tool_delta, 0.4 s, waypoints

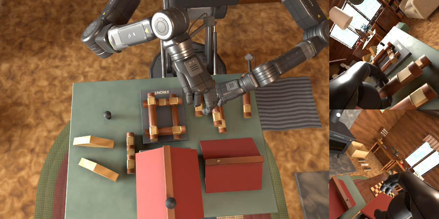R 100 686 285, 10 94 -33, 51 -33 -80, 42, tips 15 18 124, 24 75 125, 7 75 125, -10 40 66, -21 39 59. L 202 995 414, -22 95 -22, 97 24 7, 24, tips 15 -27 124, 24 -66 125, 6 -66 125, -10 -40 58, -21 -40 53. Base. Camera 1850, 0 93 36, 100 0 0

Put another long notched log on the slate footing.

R500500500500500500499t500499500i500500500m500500500r500500500l500500500 L486408517501499499485t502482495i499509497m500507497r499499499l500500500 B500500500
